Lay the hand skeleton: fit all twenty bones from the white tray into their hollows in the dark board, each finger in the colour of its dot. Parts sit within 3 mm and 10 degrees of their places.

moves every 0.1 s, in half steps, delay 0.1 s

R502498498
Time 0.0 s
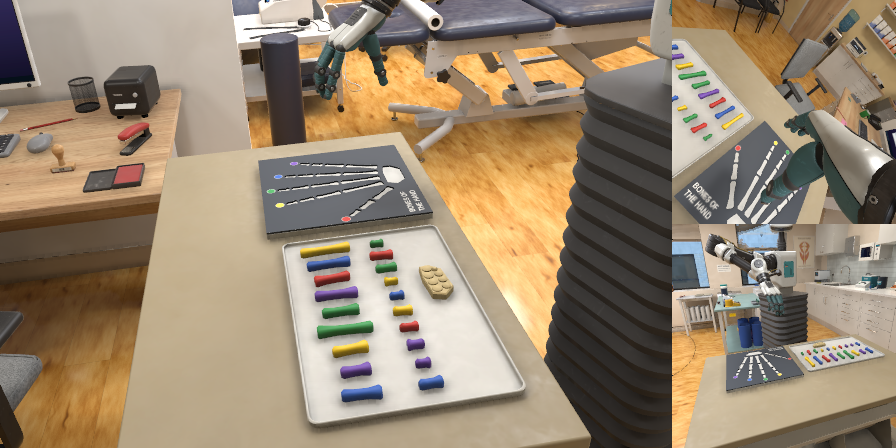C531 R507598526500600500410500457096t515488623i521606624m504606625r487607622l472604602e577518595

B498503500
B491509502
B482518504
B474527505
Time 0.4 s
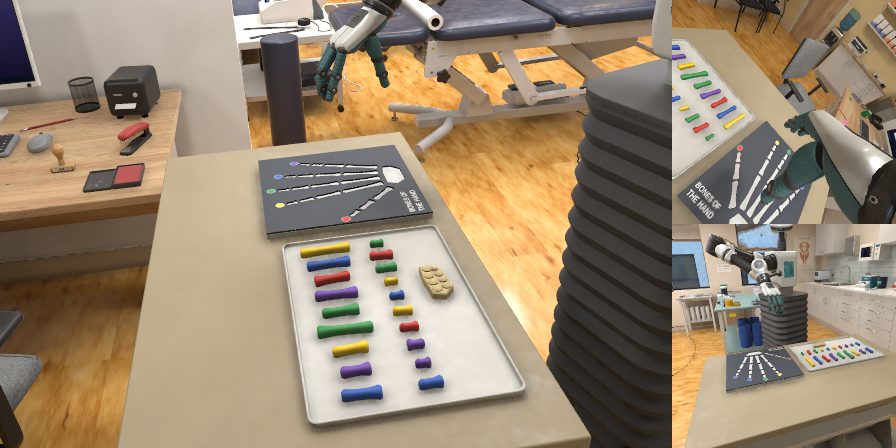C531 R508599525501600500410501456096t515488623i521606624m504606625r487607622l472604602e578518594

B467534506
B462539507
R504496498 B461540508
B462540508
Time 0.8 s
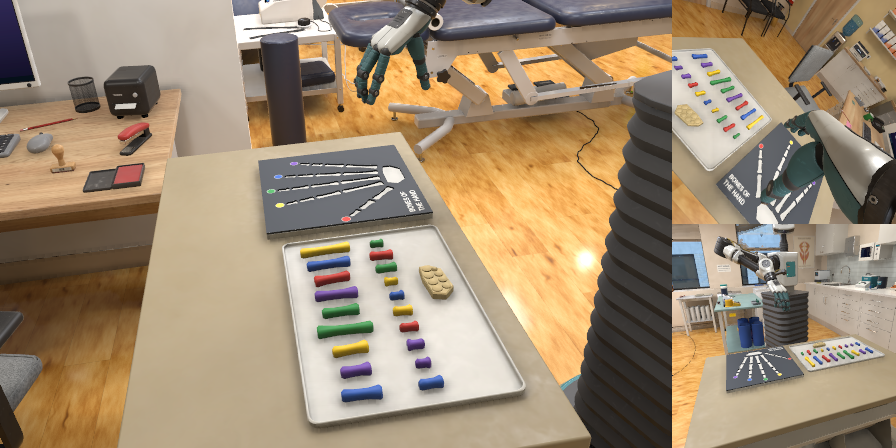C531 R528597515500600500411500455096t515488623i521606624m504606625r487607622l472604602e594518587

B466535507
B470531506
B478523504
B487514503
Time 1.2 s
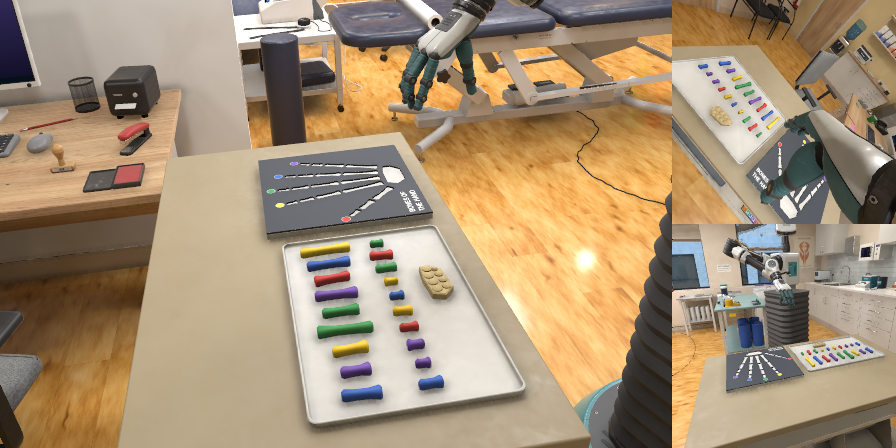C531 R546597506500600500412500453096t515488623i521606624m504606625r487607622l472604602e611518578

hold
hold
hold
hold
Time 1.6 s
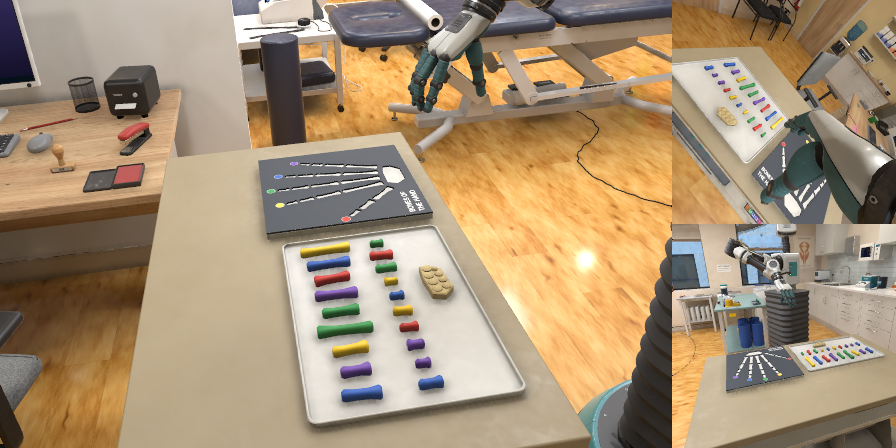C531 R548598505500600500412500453096t515488623i521606624m504606625r487607622l472604602e615518576

hold
hold
hold
hold
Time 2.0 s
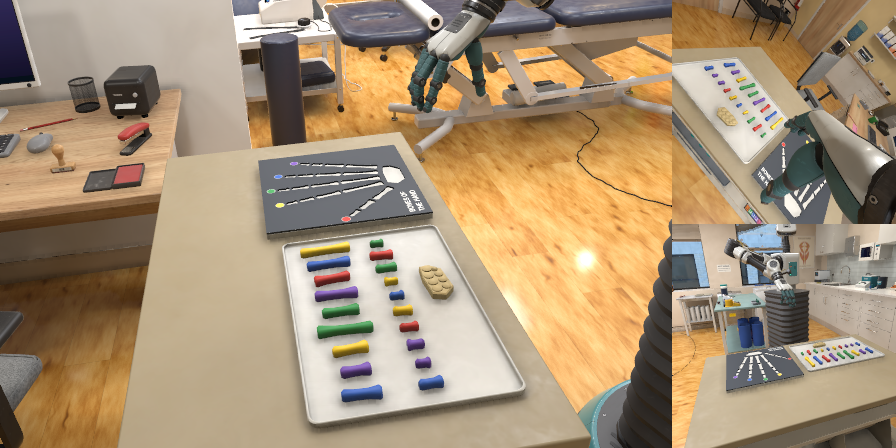C531 R548598505500600500412500453096t515488623i521606624m504606625r487607622l472604602e615517576

hold
hold
hold
R502500498
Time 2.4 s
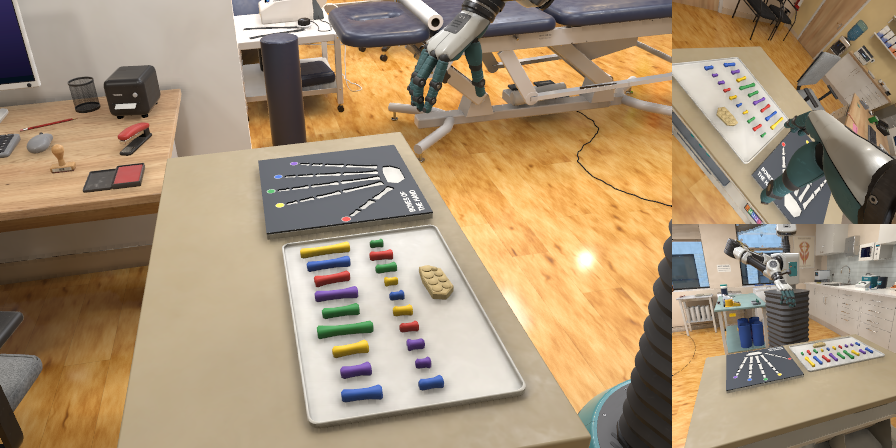C531 R548598505500600500412500453096t515488623i521606624m504606625r487607622l472604602e615518576

R502510496e500520504
R502528498e500540504
R502548498e498556504
R500552498e498558504
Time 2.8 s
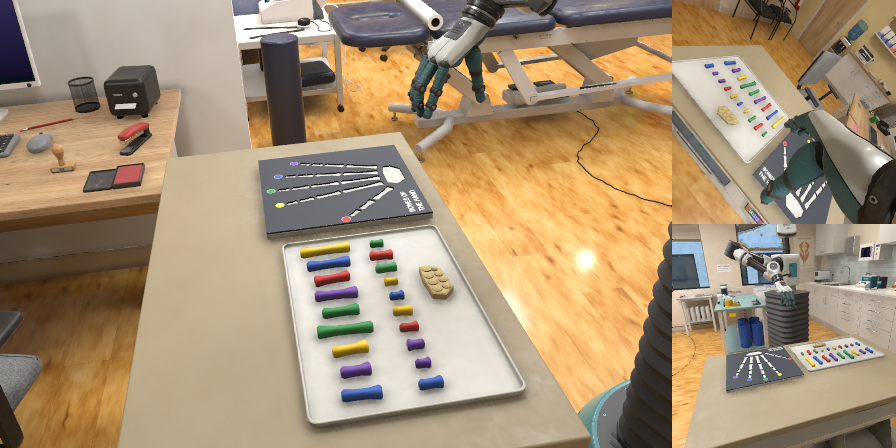C531 R548602505500600500412500453096t515488623i521606624m504606625r487607622l472604602e615520576

R500546498e498556504
R502540496e500556506
R502536496e502558508
R502538498e502562510
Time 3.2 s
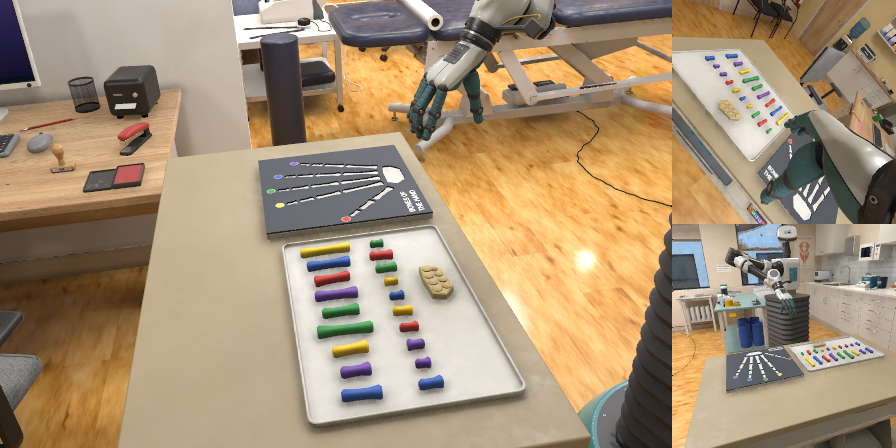C531 R548611505500600500412500453096t515488623i521606624m504606625r487607622l472604602e614530577

R502536498e504564510
R502528498e506566514
R502514498e508562514
hold
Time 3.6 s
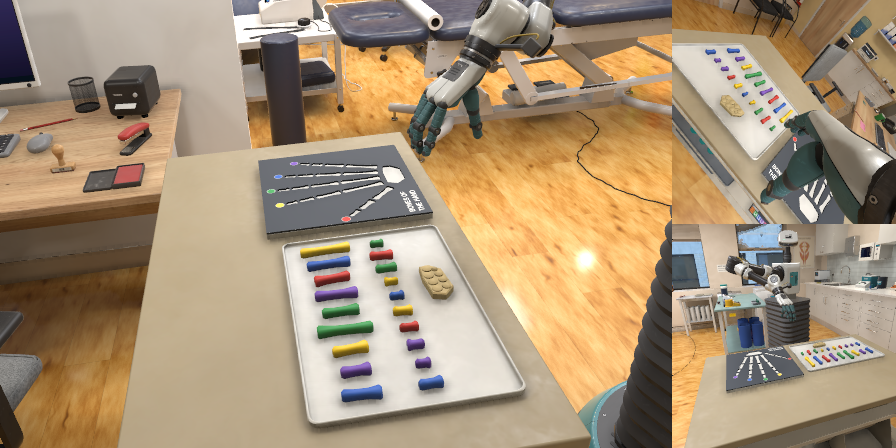C531 R548618505500600500412500453096t515488623i521606624m504606625r487607622l472604602e615542579

hold
hold
hold
hold
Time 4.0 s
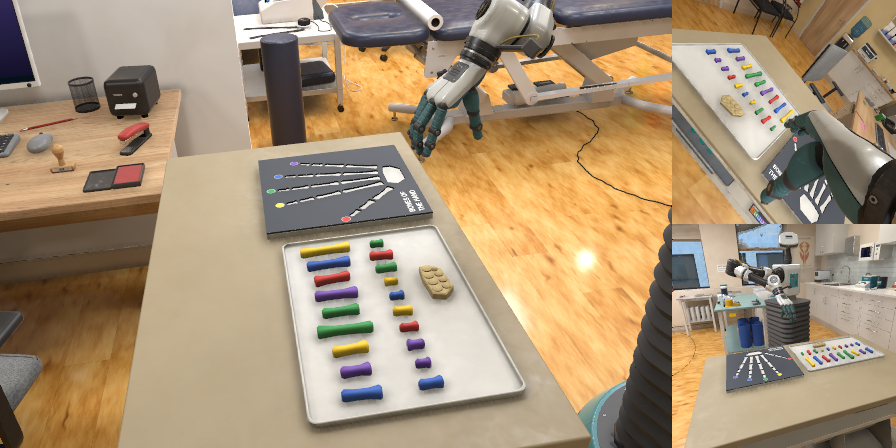C531 R548618505500600500412500453096t515488623i521606624m504606625r487607622l472604602e616546580

hold
Ri499500500m500491500r500498500
Ri497500500m500470494r500475500l501490505
Ri495500500m501448474r501445484l504460505
Ri495500500m502450454r502442458l507438483
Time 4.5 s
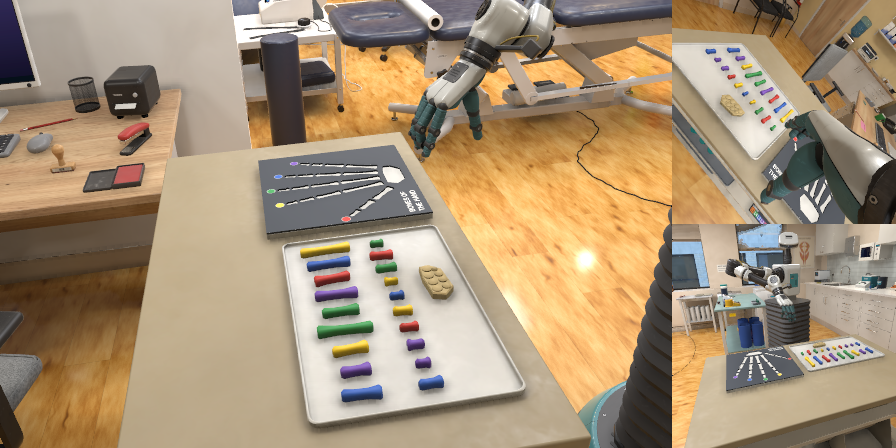C531 R548618505500600500412500453091t515488623i519606624m504583622r487589622l472597606e615546580

Rm502472458r502464448l506450456
Rr501489463l503478457
Rr501499485l500499478
Rl501500494
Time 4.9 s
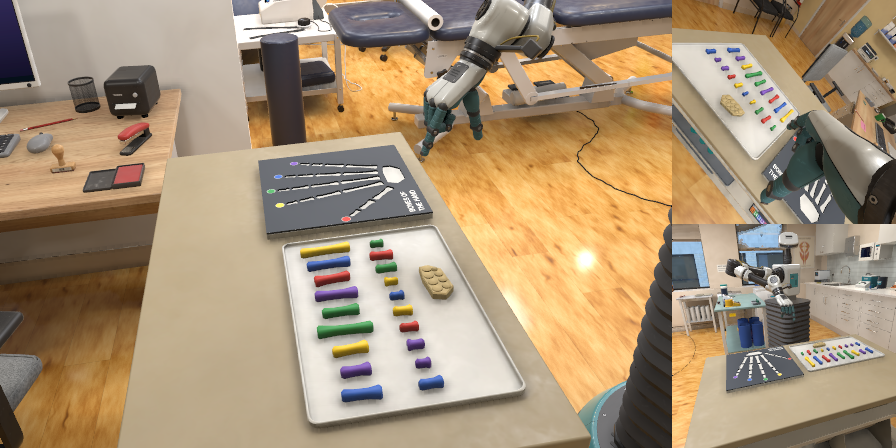C531 R548618505500600500412500453072t515488623i515605624m506544575r490540568l479538565e616546580

Rr500500499l501500498
hold
R498496500l500500498
R494494504500502502500l500500498
R490492508500504504500
R486492512498504506500l500500499
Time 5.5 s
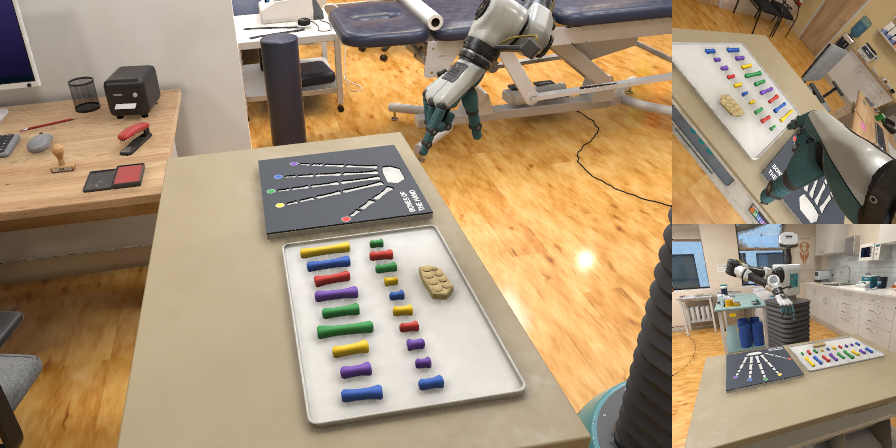C531 R547618505500600500412500453072t515488623i515605624m506544575r490540566l479539561e616546580

R482490516498506508500
R479490521498508508500
R475488525500510508500
R471488529500510508500
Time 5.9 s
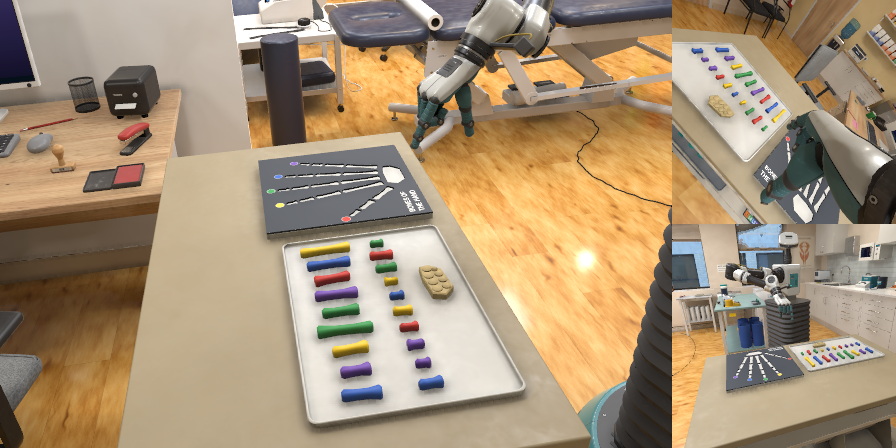C531 R544617509495600499410495456072t515488623i515605624m506544575r490540566l479539560e618553583

R469490531498512510500
R469492535498512510500
R469496537498514508500
R471500537498514506500
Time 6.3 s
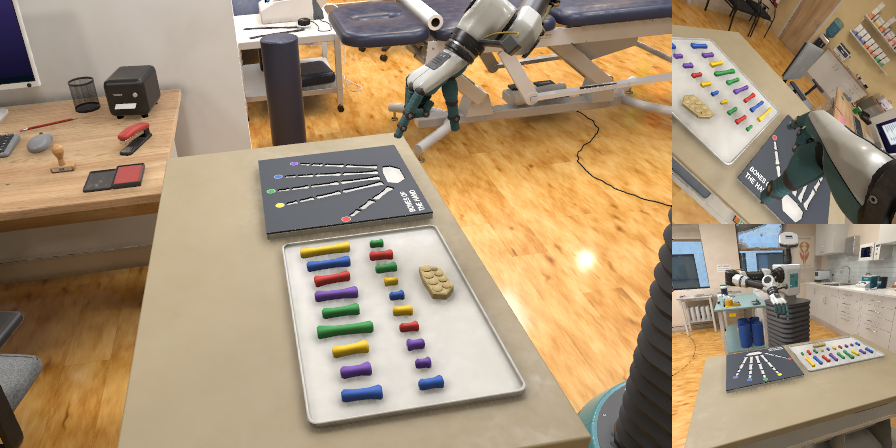C531 R538615515490599498407490463072t515488623i515605624m506544575r490540566l479539560e620563585

R471504535498516506500e512590494
R473510531498516504500e512602486
R475514527498516502500e507596476
R479522521496516500500e503598468
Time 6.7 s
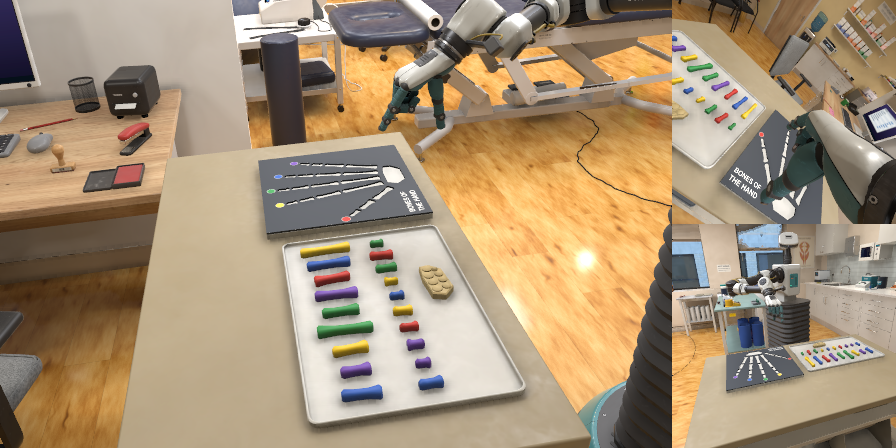C531 R532616522486599498405486473072t515488623i515605624m506544575r490540566l479539560e622579584

R480528512496514498500e501596458
R484534502496512496500
R486536492496510496500
R488536480498508496500
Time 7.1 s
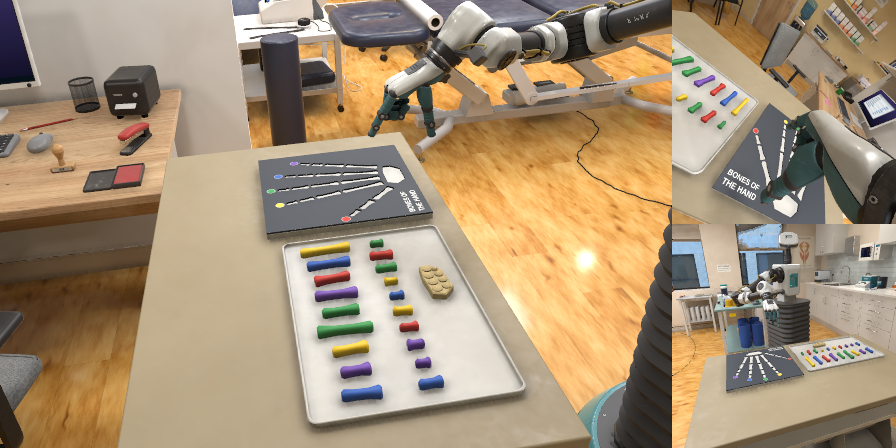C531 R528622525487599496402487482072t515488623i515605624m506544575r490540566l479539560e622598576

R487538470498508498500
R489538460
R491536452500504500500
R493534444
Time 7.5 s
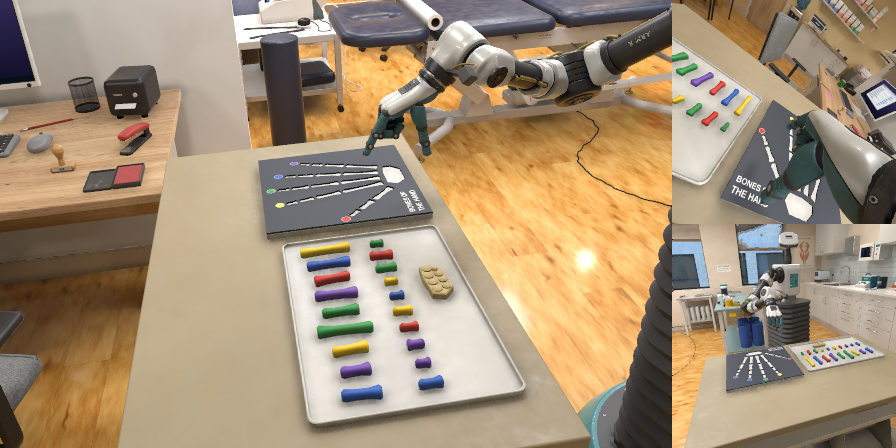C531 R525630520489599494401489487072t515488623i515605624m506544575r490540566l479539560e621615561

R496532436
R500528430502500498500
R504524424
R506520418502498496500
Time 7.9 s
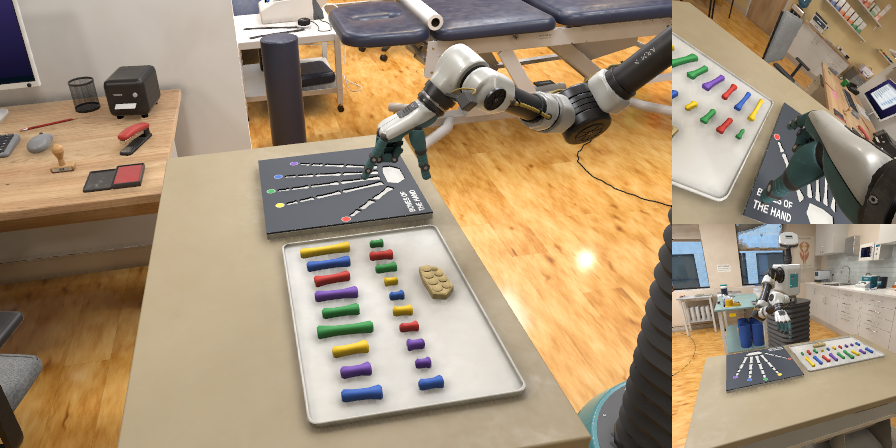C531 R524637509490599495401489488072t515488623i515605624m506544575r490540566l479539560e620626542

R510514416502498496500
R512508414502496494500
R516504414504494494500
R518500414504492496500
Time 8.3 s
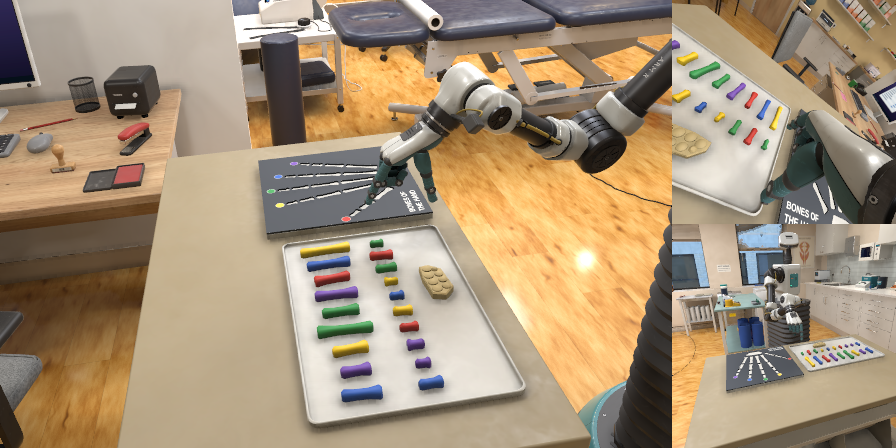C531 R525640493493600496401493487072t515488623i515605624m506544575r490540566l479539560e619631522

R520496417504492496500
R522492419502492496500
R520488427502494496500
R522488433502494496500
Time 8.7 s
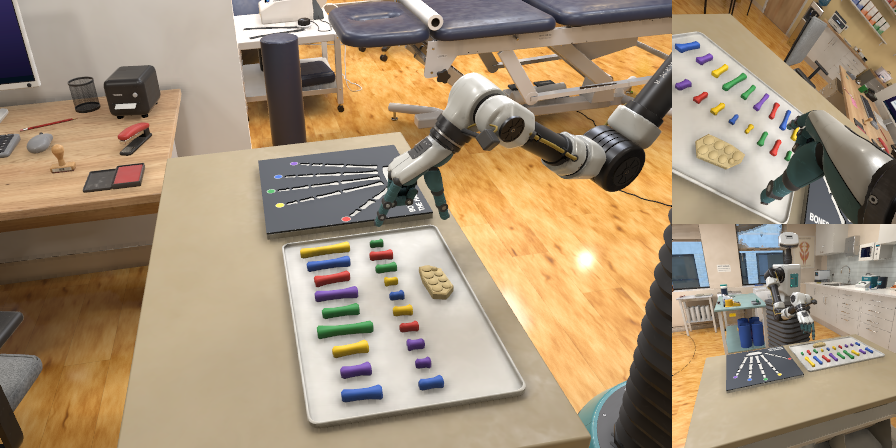C531 R528640477497600498402496481072t515488623i515605624m506544575r490540566l479539560e620631504

R521486441504494496500
R519486450502494498500
R517486458502494498500
R515490466
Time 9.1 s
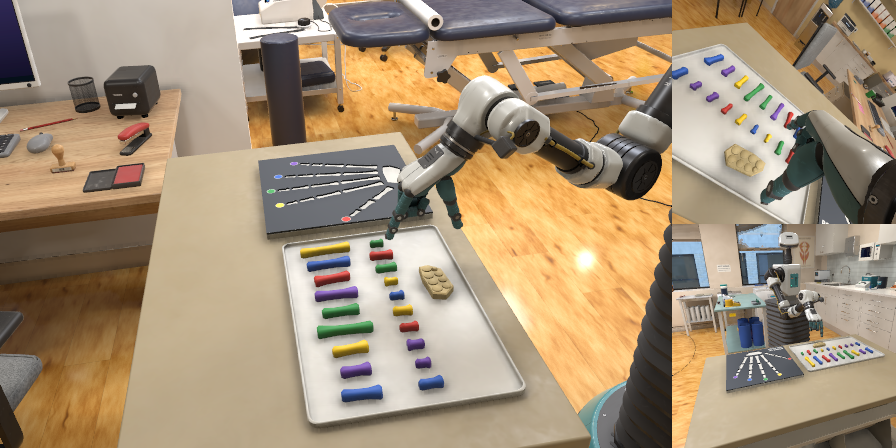C531 R532638465499600499403499477072t515488623i515605624m506544575r490540566l479539560e622629493

R511490474502496500500
R508492484
R504494492500498500500
hold
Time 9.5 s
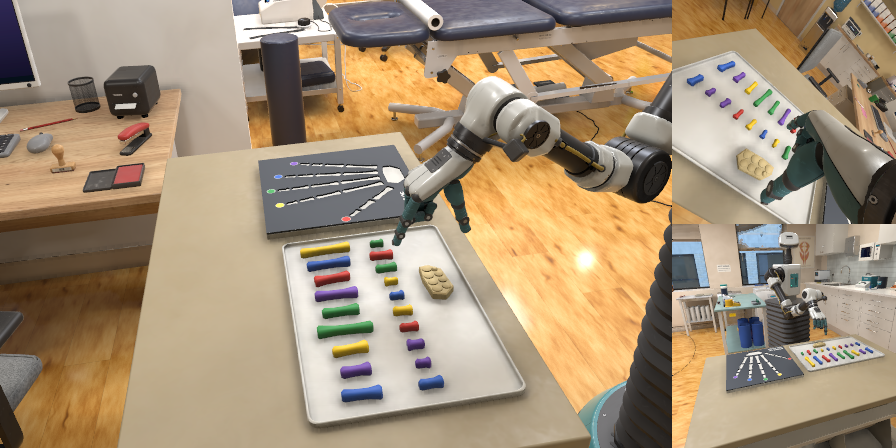C531 R534637460500600500403500475072t515488623i515605624m506544575r490540566l479539560e623628488

hold
hold
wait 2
R506494498
hold
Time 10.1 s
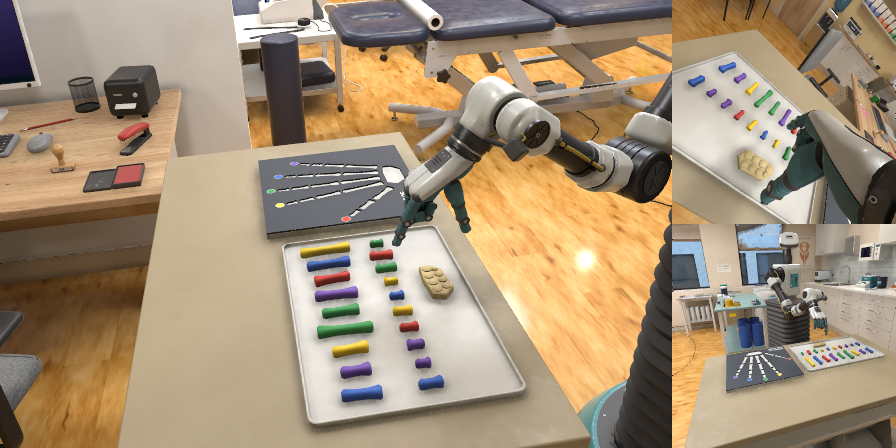C531 R534637460500600500403500475072t515488623i515605624m506544575r490540566l479539560e623627488

R506494498
hold
hold
R502496500
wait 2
R504504500t500504502i500492502
R506512500t500512502i500483502
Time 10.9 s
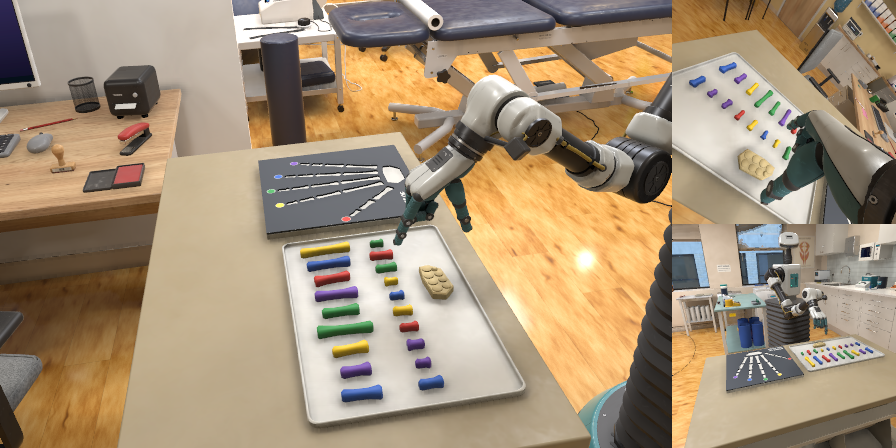C531 R534637459500600500403500475072t515488623i515605624m506544575r490540566l479539560e623627487

R506522498t500513501i500484501
R506526498t500511501i500489500
R508532498t500507500i500490500
R510536500500502500500i500495500
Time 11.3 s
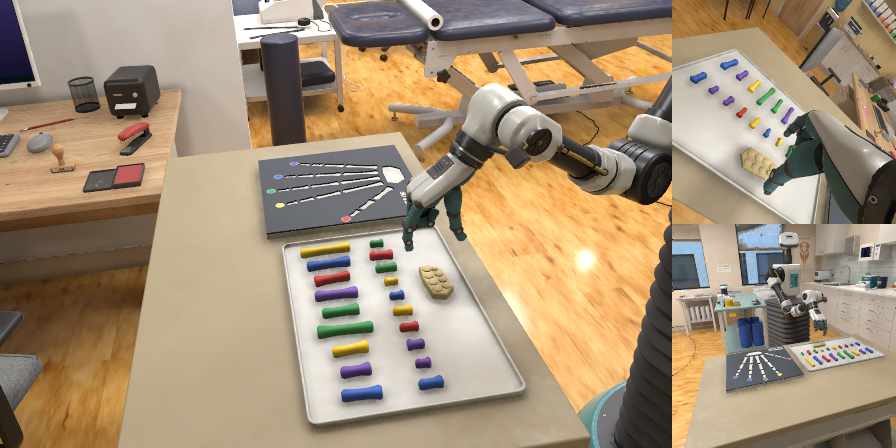C531 R535641459500600500403500475050t515501626i515587625m506544575r490540566l479539560e625629488

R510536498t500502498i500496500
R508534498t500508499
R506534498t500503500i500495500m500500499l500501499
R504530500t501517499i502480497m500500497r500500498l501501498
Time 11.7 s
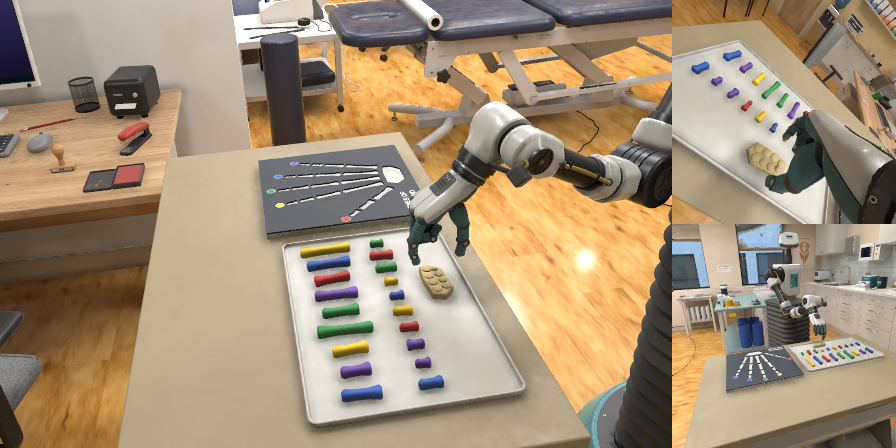C531 R536648459500600500403500475040t515507624i515581626m506544575r490540566l479539560e628631489

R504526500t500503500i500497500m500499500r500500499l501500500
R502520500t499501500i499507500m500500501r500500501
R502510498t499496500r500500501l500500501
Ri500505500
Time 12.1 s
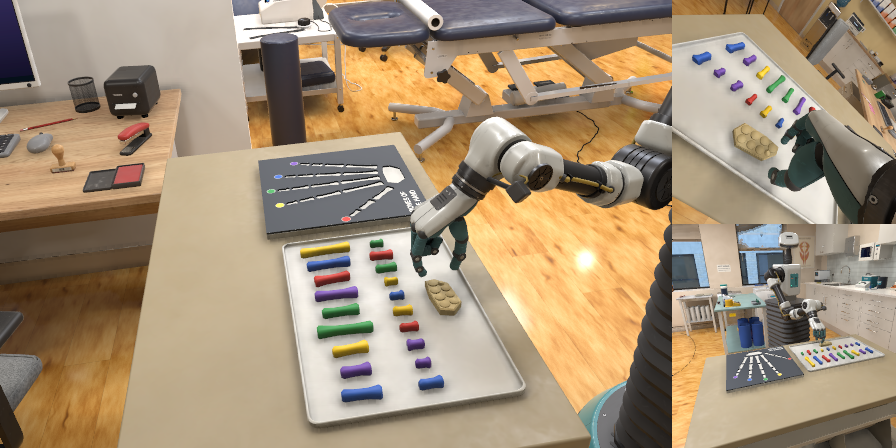C531 R536654459500600500403500475029t515515624i515575625m506543574r490540566l479539560e630633490

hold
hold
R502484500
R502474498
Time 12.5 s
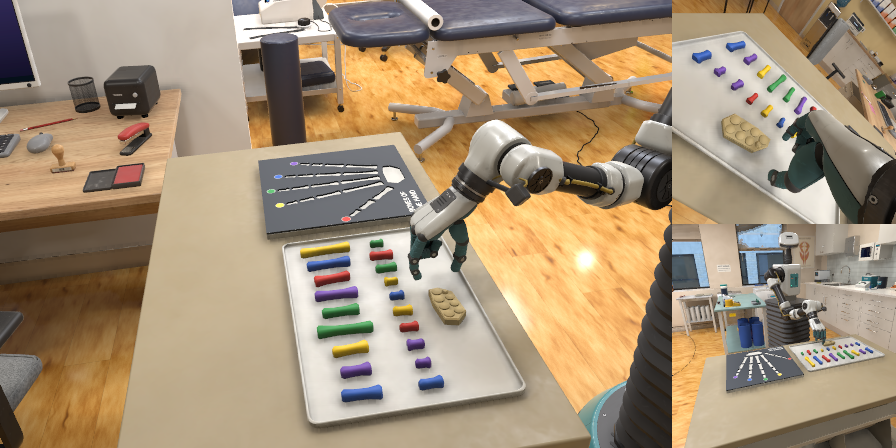C531 R536655459500600500403500475034t515513624i515580625m506544575r490540566l479539560e630633490

R504466484498500500500
R507472464496498498500
R509486444492498498500
R510504434490498498500
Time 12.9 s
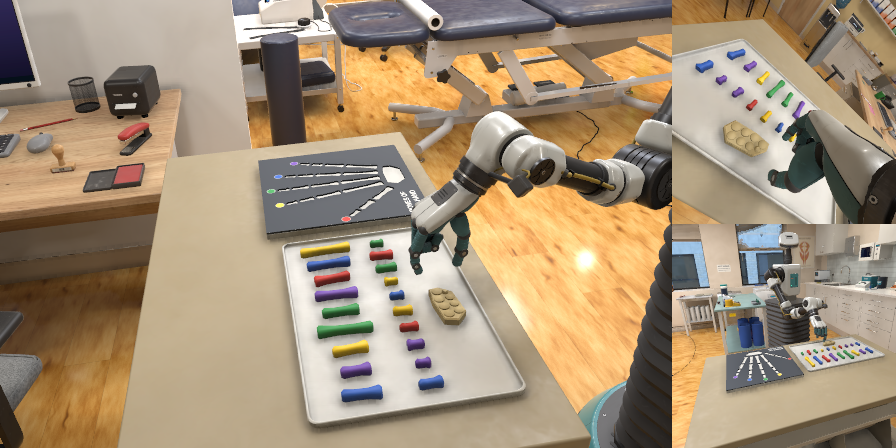C531 R536650456501600498403500475034t515513624i515580625m506544575r490540566l479539560e629631488

R509520442490498498500
R509528458492498498500
R505520480
hold
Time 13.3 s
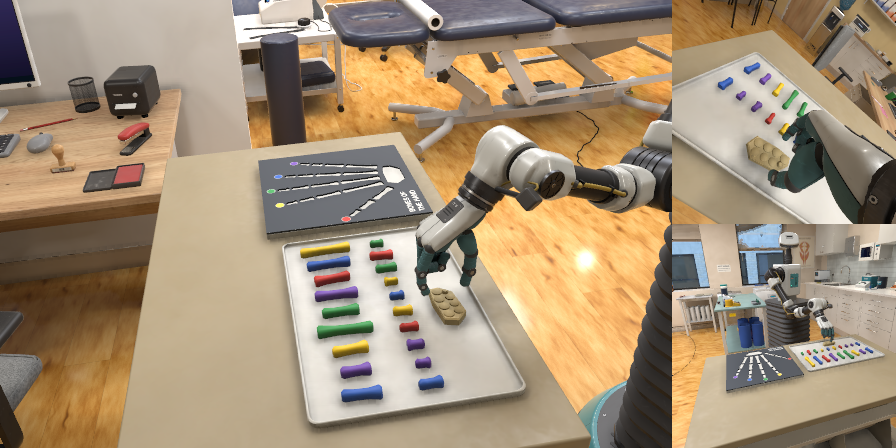C531 R538653445502600493404500474034t515513624i515580625m506544575r490540566l479539560e631630482

R502498498
hold
hold
R502498498
R504500494
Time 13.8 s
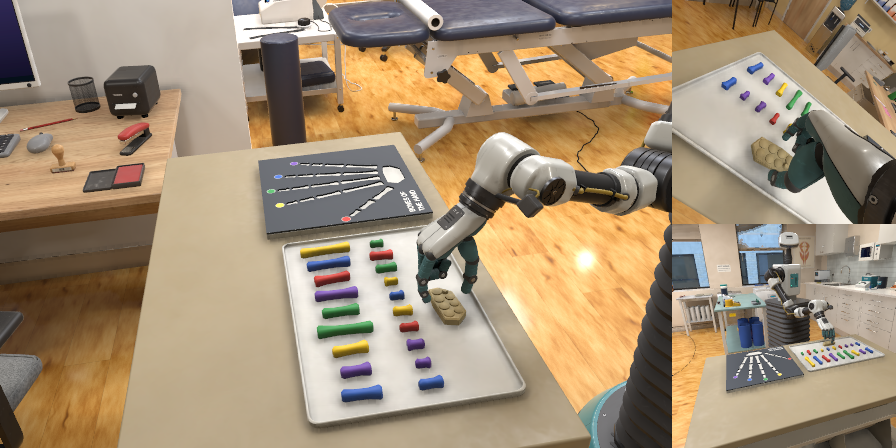C531 R538655444502600492404500474034t515513624i515580625m506544575r490540566l479539560e631630482

R504504492
R504506494
R504510498
R502510500
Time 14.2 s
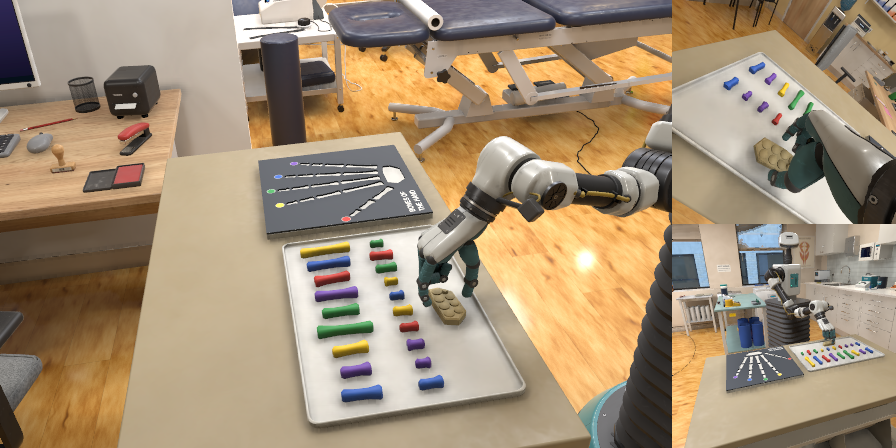C531 R538656443502600492404500474034t515513624i515580625m506544575r490540566l479539560e632630481

R502510500
R502508500
R504510498
R502510498
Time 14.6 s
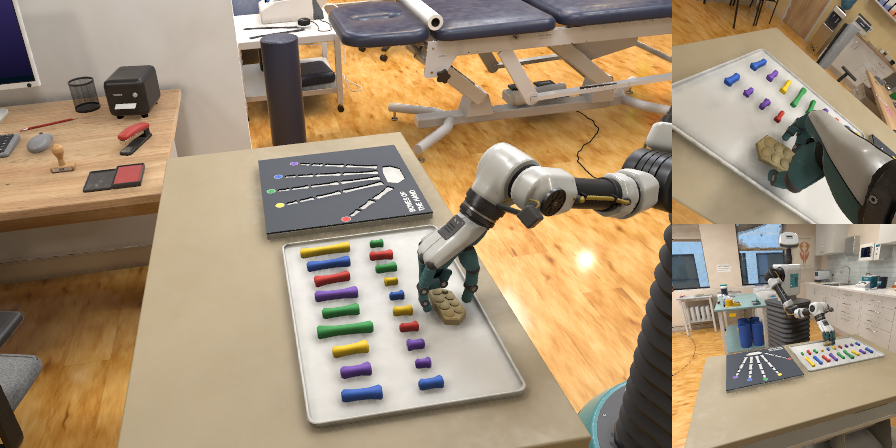C531 R538659443502600492404500474034t515513624i515580625m506544575r490540566l479539560e632630482

R502510498
R502510500
R502496500
hold
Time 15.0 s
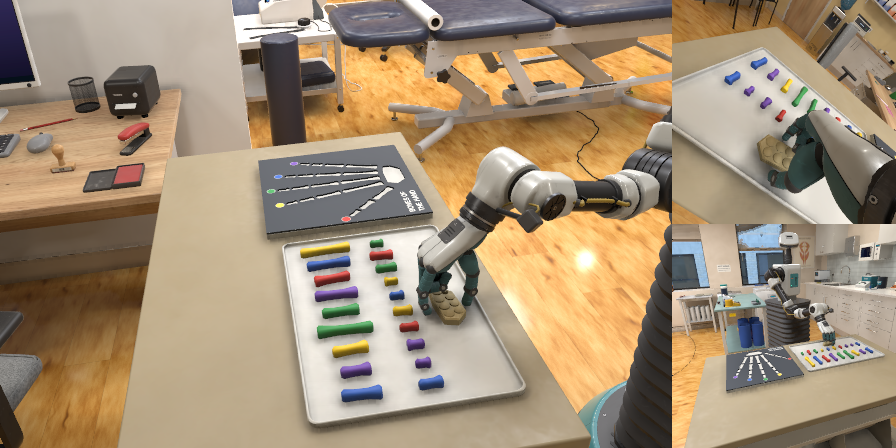C531 R538660443502600492404500474034t515513624i515580625m506544575r490540566l479539560e632630482

hold
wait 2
Ri499501500
R504496500t500506500i499495500
R506494500500502502500i500495500
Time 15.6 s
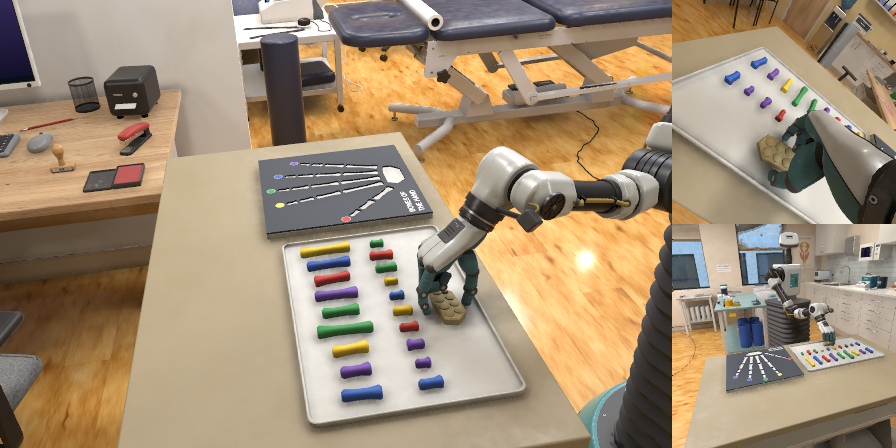C531 R538660443502600492404500474034t515513624i515580625m506544575r490540566l479539560e632630482

R506492500i500495500
Rt500504500i500495500
Rt500504500i500495500
Ri500495500
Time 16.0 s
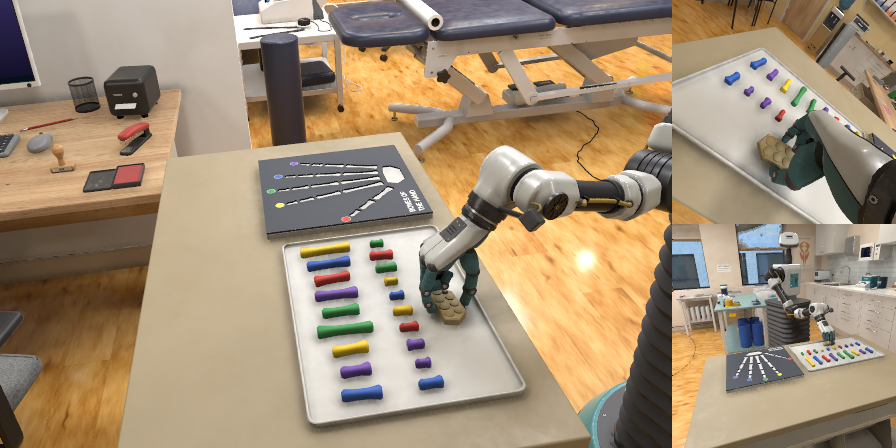C531 R539659443501600492403499474025t515519624i515574625m506544574r490540566l479539560e633631482

Rt501500500i500498500
Rt501505499i501494499m500500499r500500499l500500499
Rt500509498i501490498m500500497r500500497l500500497
Rt500511498i501489498l501500497
R502492500m500500497r500500497
R502482500t501512498i502488498m500500497r500500497l501501497
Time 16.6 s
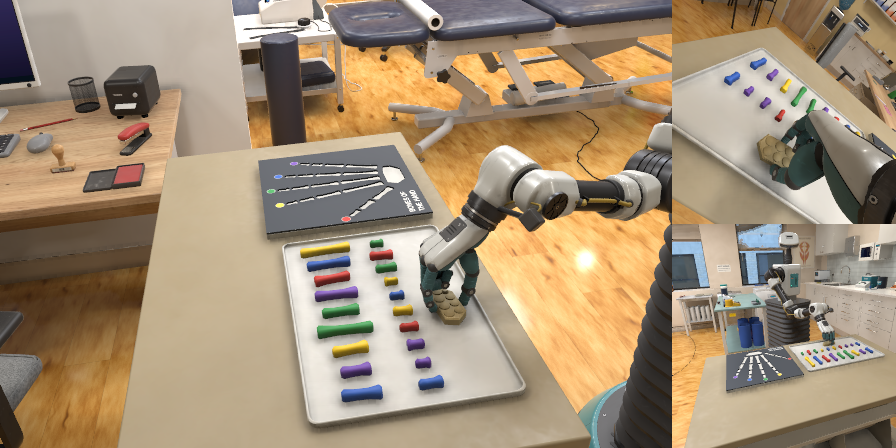C531 R539659443502600492403499474022t515521624i515571625m506544572r490540564l479539557e633631482

R502468506m500500497
R500454518m500500497r500500497l500500498
R499450546500502500500m500500497r500501497l500500498
R494456578
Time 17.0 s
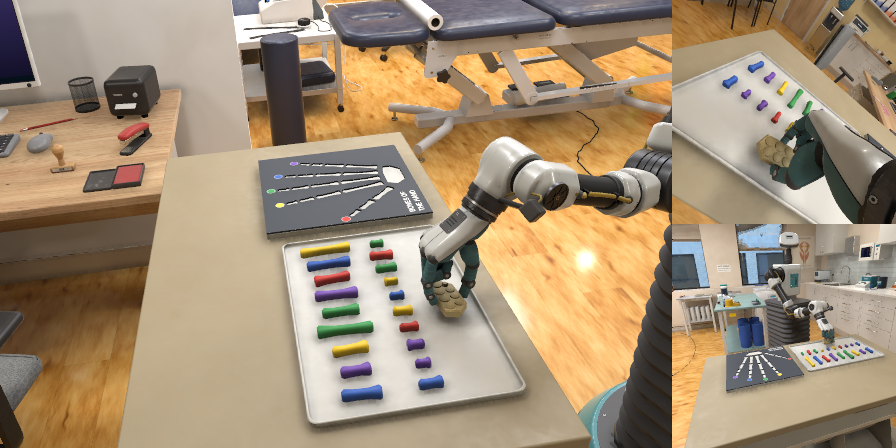C531 R539655445501600492403499474021t515521624i516571626m506544568r490540561l479540555e632630482

R493470612500504500500m500500497r500501497l500501498
R489484634500504500500
R490492642500504500500
R490496642500504498500m500501498r500501499l500501499
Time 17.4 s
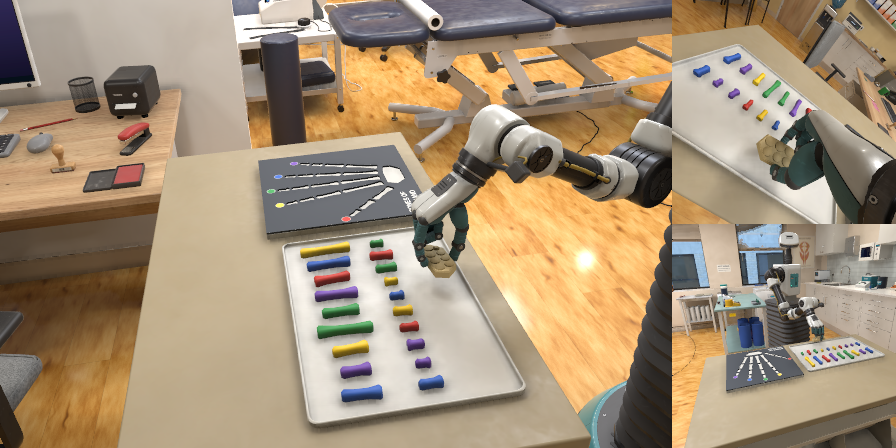C531 R537649464501600492403499477021t515521624i516571626m506544565r490541557l478541552e629634497

R490496642500504500500
R490496642500506500500
R490496644r499501499
R488494644500504500500
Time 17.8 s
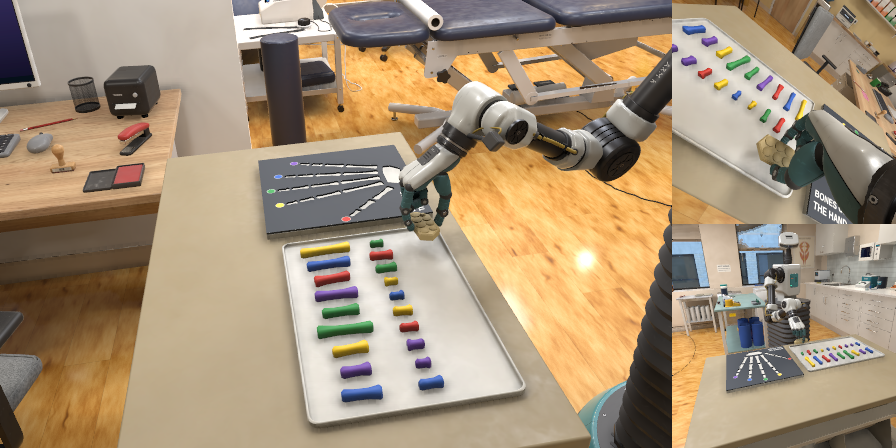C531 R534649492501600492402499479022t515521624i516571626m506545563r490542556l478542551e626634527

R488496644500504500500
R490496642500506500500
R490496644
R490496646500504500500
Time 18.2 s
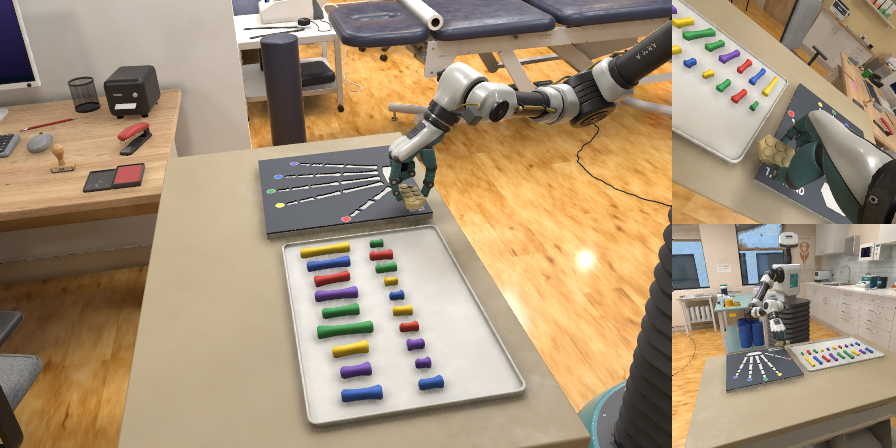C531 R531650519501600491402499482022t515521624i516571626m506545563r489542556l478542551e627619561

R488496640500504500500
R489498628500506500500
R491502602500504502500
R492512578
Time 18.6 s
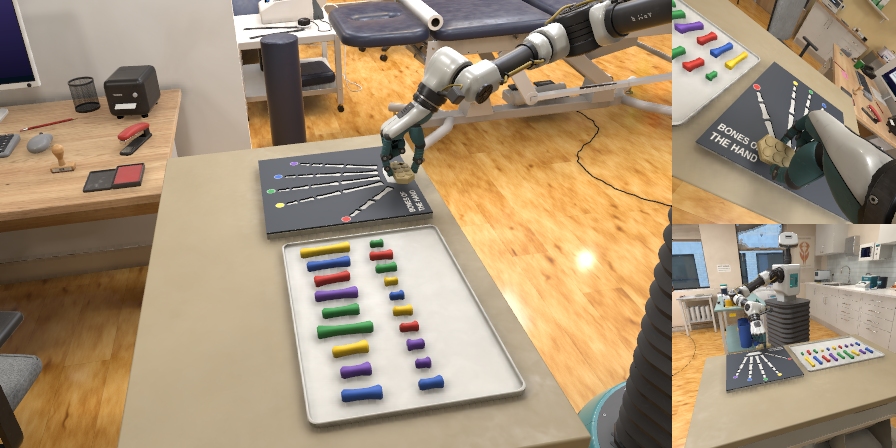C531 R529650546501600491401500485022t515521624i516571626m506545563r489542556l478542551e628589584

R495518546
R501520522
R502514504t502512498i500489497r500501500
hold
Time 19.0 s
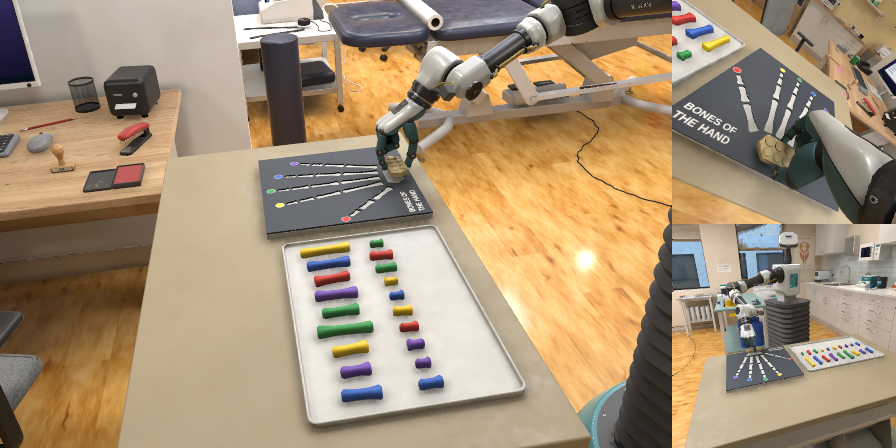C531 R528654558500600491401499486022t515521624i516571626m506545563r489542556l478542551e627583586

hold
hold
hold
R498496502500498500500
